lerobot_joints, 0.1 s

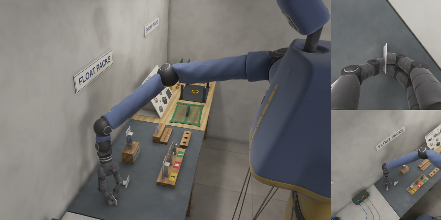R joints 76 10 -108 66 -59 17 97, 782 112 35, -24 30 -92, 64 76 8, 0, tips 0 -12 176, 15 9 178, -15 9 178. Torso joints 938. Base. Camera 288 994 1103, 22 -84 -50, -96 -27 3
{"j1.pos": 76.3, "j2.pos": 9.7, "j3.pos": -107.8, "j4.pos": 66.1, "j5.pos": -58.9, "j6.pos": 16.8, "j7.pos": 97.4, "grip.pos": 0, "thumb_x.pos": 0.0, "thumb_y.pos": -12.3, "thumb_z.pos": 176.5, "index_x.pos": 15.2, "index_y.pos": 9.3, "index_z.pos": 178.1, "middle_x.pos": -15.2, "middle_y.pos": 9.4, "middle_z.pos": 178.1, "t1.pos": 938.3, "forward.pos": 0.0, "left.pos": 0.0, "turn_left.pos": 0.0}

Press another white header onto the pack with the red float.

{"j1.pos": 76.3, "j2.pos": 9.7, "j3.pos": -107.8, "j4.pos": 66.1, "j5.pos": -58.9, "j6.pos": 16.8, "j7.pos": 97.4, "grip.pos": 0, "thumb_x.pos": 0.0, "thumb_y.pos": -5.5, "thumb_z.pos": 173.4, "index_x.pos": 15.2, "index_y.pos": 4.8, "index_z.pos": 175.9, "middle_x.pos": -15.2, "middle_y.pos": 5.7, "middle_z.pos": 176.4, "t1.pos": 938.3, "forward.pos": 0.0, "left.pos": 0.0, "turn_left.pos": 0.0}
